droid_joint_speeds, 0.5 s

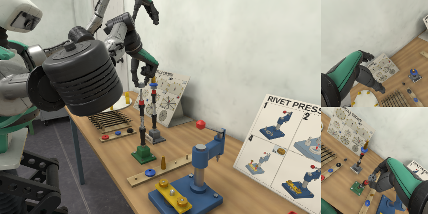R joints 110 53 -78 118 -97 75 -126, 480 -81 311, -6 16 -99, 96 29 -1, 13, tips 15 27 125, 15 65 126, 6 44 63, -10 42 57, -22 41 52. L joints 113 12 -31 58 37 -115 21, 599 157 534, 0 0 -100, -100 0 0, 96, tips 15 12 123, 21 -106 124, 4 -106 125, -13 -107 122, -28 -104 102. Torso joints 211. Base. Camera 211 -779 468, 42 85 -32, 90 -45 -1

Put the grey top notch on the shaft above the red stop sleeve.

[-0.03, 0.03, -0.02, 0.03, -0.04, -0.03, 0.01, 1.00, 0.000, 0.000, 0.000, 0.000, 0.000, 0.000, 0.000, 0.000, 0.000, 0.000, 0.000, 0.000, 0.000, 0.000, 0.000, 0.00, 0.00, 0.00, 0.00, 0.00, 0.00, 0.00, 0.00, 0.000, 0.000, 0.000, 0.000, 0.000, 0.000, 0.000, 0.000, 0.000, 0.000, 0.000, 0.000, 0.000, 0.000, 0.000, 0.000, 0.000, 0.000, 0.000]
